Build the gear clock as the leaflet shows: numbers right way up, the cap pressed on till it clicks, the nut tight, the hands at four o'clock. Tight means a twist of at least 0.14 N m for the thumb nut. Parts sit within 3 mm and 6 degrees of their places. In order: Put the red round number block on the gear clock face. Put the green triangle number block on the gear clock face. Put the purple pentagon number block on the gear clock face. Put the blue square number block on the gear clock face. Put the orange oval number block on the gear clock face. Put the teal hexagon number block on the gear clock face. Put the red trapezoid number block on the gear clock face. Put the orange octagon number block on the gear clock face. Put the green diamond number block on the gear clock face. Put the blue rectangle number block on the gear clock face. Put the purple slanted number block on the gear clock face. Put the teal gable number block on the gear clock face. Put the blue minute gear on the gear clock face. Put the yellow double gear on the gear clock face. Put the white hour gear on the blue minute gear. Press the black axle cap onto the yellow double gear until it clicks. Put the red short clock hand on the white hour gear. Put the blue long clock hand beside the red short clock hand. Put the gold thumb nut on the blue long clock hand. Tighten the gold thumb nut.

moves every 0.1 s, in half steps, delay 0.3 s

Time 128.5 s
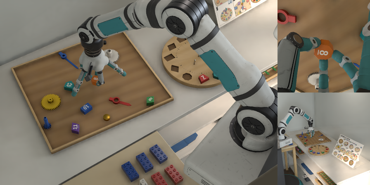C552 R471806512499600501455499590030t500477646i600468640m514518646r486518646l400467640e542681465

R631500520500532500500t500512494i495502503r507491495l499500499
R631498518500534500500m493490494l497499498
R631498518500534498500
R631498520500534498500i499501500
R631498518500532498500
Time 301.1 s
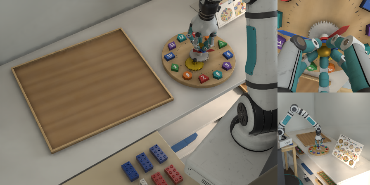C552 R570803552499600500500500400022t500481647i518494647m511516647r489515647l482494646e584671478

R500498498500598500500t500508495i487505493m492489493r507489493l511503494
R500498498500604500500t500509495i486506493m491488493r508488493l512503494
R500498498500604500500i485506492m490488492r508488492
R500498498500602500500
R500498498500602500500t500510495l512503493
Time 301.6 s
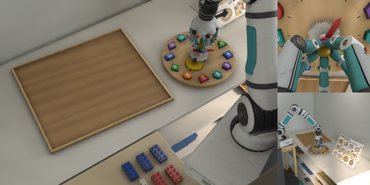C552 R570803552499600500437500422021t500482646i518493647m511515647r490515647l483495646e584671478

R500498498500604500500r508488493
R500498498500604500500
R500498498500602502500
R500498500500602502500
R500498500500602500500
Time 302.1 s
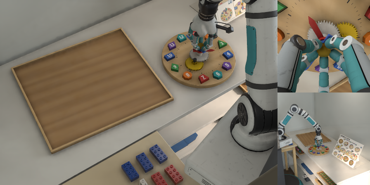C552 R570803552500600500400500509021t500481646i517493647m511515647r490515647l483494646e584671478

R500498498500602500500
R500498498500604500500
R500498500500604502500i486507492
R500498500500602502500
R500498498500602500500
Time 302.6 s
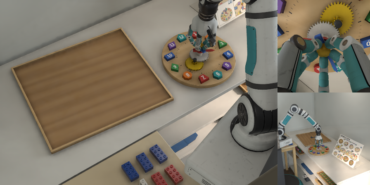C552 R570803552500600500452500588021t500481646i517493647m511515647r489515647l482494646e584671478

R500498498500604500500
R500498498500604500500
R500498500500602502500
R500498500500602502500
R500498498500604500500
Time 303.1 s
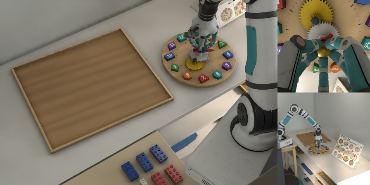C552 R570803552500600500538500593021t500482646i517494647m510515647r489515647l482494646e584671478

R500498498500604500500
R500498500500602500500
R500498500500602500500
R500498498500604500500m492488493r509488492
R500498498500604502500
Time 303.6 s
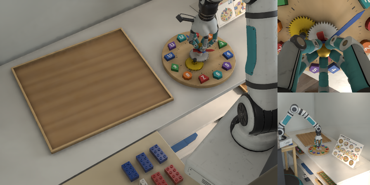C552 R570803552500600500599500511021t500482646i517494647m510515647r489515647l482494646e584671479

R500498500500602502500
R500498500500602500500
R500498500500600500500
R500498498500568500500
R500498498500526500500
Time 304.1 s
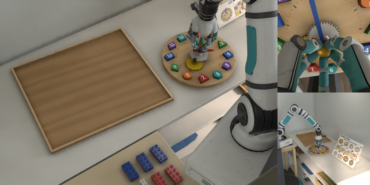C552 R570803552499600500564500423021t500482646i517494647m511515647r489515647l482494646e584671479

Rt500508496i488505494m493489494r508489493l511503495
Rt500509495i487505493m492488493r509488492l512503494
Rt500508496i488505494m493489494r508489493l511503495
Rt500504498i495502497m497495497r503495497l504501498
R500496500t500499500i500500499m499500500r499500500l499500500
Ri500500499m500501500
Rt500499500i501500500r499500500
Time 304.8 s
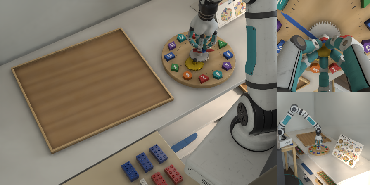C552 R570803552500600500538500408024t500481647i519494647m512516648r489516647l481494646e584671479

Rm500500499r500500499l499499500
Rt500498500i502499500m501501499r499501499l498499499
Rt500497499i503499499m502502499r498502499l497499499
Rt500498500i502499500r498502500l498499500
Rl500500501
R502498498502498500500i501500500l500500501
R502498498502466500500t500499500
R502496496500426500500l499500500
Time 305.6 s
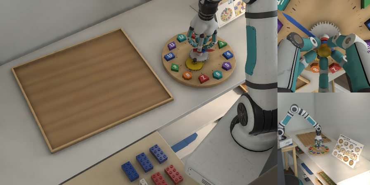C552 R569803552500600500538500408030t500477646i522493647m514519647r486519647l479493646e584671479

R500496498500406500500
R500496498500400500500
R502498498500398500500
R502498498500400500500
R502498498502400500500
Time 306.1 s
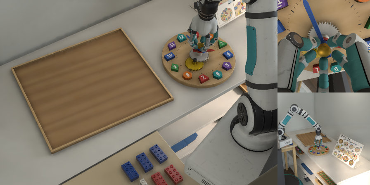C552 R569803552500600500587501450031t500477646i522493647m514519647r486519647l478493646e584671478

R500498498502400500500
R500498498500400500500
R500498498500400500500
R502500500500400500500
R502502500500402500500
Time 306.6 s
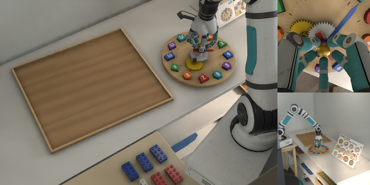C552 R569803552500600500586500551031t500477646i522493647m514519647r486519647l478493646e584670478

R502502498500434500500
R500500498500474500500
hold
hold
R502498498t500501500i499500500m499499500r501499500l501500500
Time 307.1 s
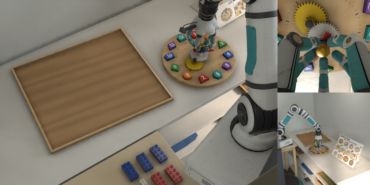C552 R570803552499600500543500590031t500477646i522493647m514519647r486519647l478493646e584671479

Rt500504500i496501500m497496500r503496500l504501500
Rt500505500i495502500
Rt500505500i495502500m497496500r503495500l505501500
Rt500499500i495502500m497496500r501499500l500500499
Rt500502499i497501499m498498499r502497498l503501499
R500498498t500507496i491503495m494493495r506491494l510503495
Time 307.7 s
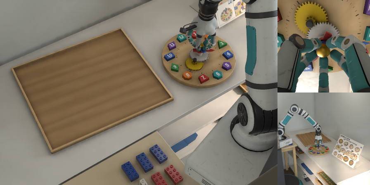C552 R570803552500600500543500590024t500480647i518494647m511515647r488516648l480494647e584671479

Rt500511495i487504492m492489492r509488492l515505493
R502498498500502500500
R502496498500534500500l513504493
R502496498500574500500r508488493
R500498498500592500500r508487492l514504492
R500498498500596500500t500511494i486504491m490489491r508485491l516504491
R500496498500598500500t500512494i484505490m489487490r509484490l517504490
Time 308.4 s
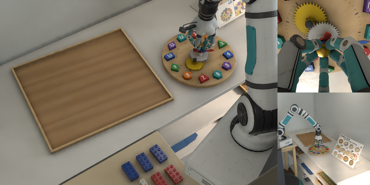C552 R570803552500600500559500581021t500481646i517495646m511514646r490516647l481494647e584671479

R500496498500598500500i483505490m488487490r510483489l518505490
R500496498502584500500
R500496498502566500500
R500496498500556500500t500511494i485505491m489488491r508484490l516504491
R500496498500554500500r508483490l517503491
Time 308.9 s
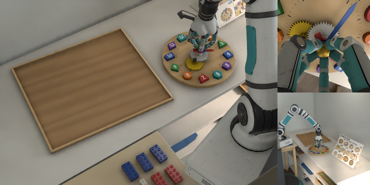C552 R570803552500600500600500503020t500482646i517495646m511514646r490515647l482494646e584671479

R500496498500554500500t500512493i484507490m487487490r508482489l518502490
R500496498500554500500
R500496498500556500500i484509490m486488490l518501490
R500496498502556500500
R500496498502556500500t500512494i485511490m484490490r505480489l518498491
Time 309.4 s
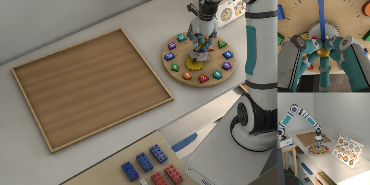C552 R570803552500600500585500447020t500482646i516492646m512513646r491516646l482496646e584671479

R500496498500554502500i486512490m483490489r503479489l519497490
R500496498500536502500i487513490r503478489l520495490
R500496498500516500500i487514491m481492490r501477489
Ri488515491m480493490
Ri488515491r499476489
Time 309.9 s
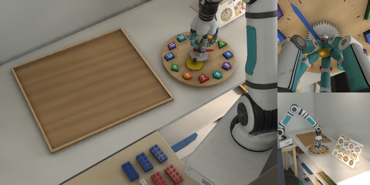C552 R570803552499600501553501415020t500483646i515491646m514511646r494518646l482496646e585671478

Rt500510495i489511493m483494492r499479491l517499492
Rt500504498i495504497m494497497r502492497l507499497
Rt500499500i500499500m501500500r501500500l501500500
Ri500499500r499500500l500500499
Rt500499500i500499500m500501500r498500500l499499500
Ri500500499
Rt500498499i502499499m500502499r498501499l498499499
Rt500494500i506499499m501507499r494504499l495498500
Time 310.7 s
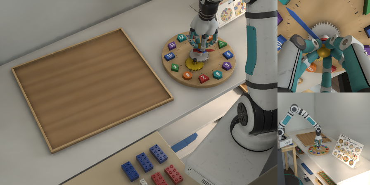C552 R570803552499600501550501414025t500481646i518492647m517512646r493520647l480495646e584671478

Rt500491500i511498500m503512500r490506499l491496500
Rt500489501i512498501m504513501r490507501l489495501
Rt500491501i510498501r492505501
hold
Rt500498500
Rm500501500
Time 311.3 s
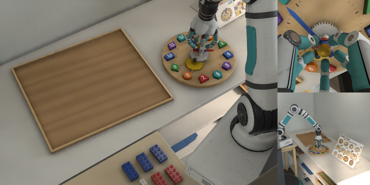C552 R570803552499600501550501413046t500470647i529490646m519524646r483526646l471491646e584671478

R500496498
R500478498500498500500
R498452494
R481434477500492500500
R459430454500484500500
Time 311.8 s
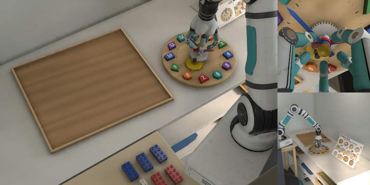C552 R569801552499600500551501414052t500466647i533489647m520527647r480528647l468490647e585670477

R438436434500478500500
R426444424498474500500
R423450417498470500500
R421454415500470500500
R425458417498472500500
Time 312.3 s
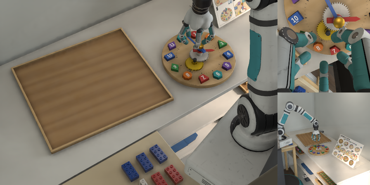C552 R557784538500600501564501423052t500466647i533489647m520527647r480528647l468490647e583661460

R430462424498476500500
R441470438498482500500
R457478453498488502500
R477488475
R494496492
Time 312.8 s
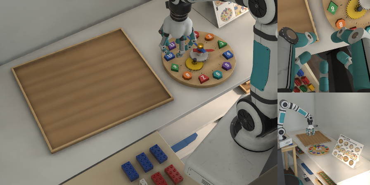C552 R536773516501600501581500441052t500466647i533489647m520527647r480528647l468490647e583657445

R500498500
hold
hold
hold
hold
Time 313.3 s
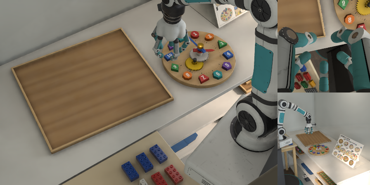C552 R534772514500600500582500442052t500466647i533489647m520527647r480528647l468490647e584656443

R504500500
hold
hold
R502498500
hold
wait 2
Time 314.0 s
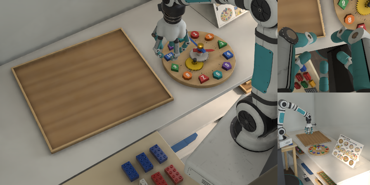C552 R534772514500600500582500442052t500466647i533489647m520527647r480528647l468490647e584656443

hold
hold
hold
hold
hold
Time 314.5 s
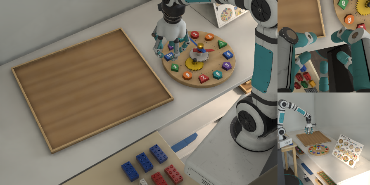C552 R534772514500600500582500442052t500466647i533489647m520527647r480528647l468490647e584656443

done
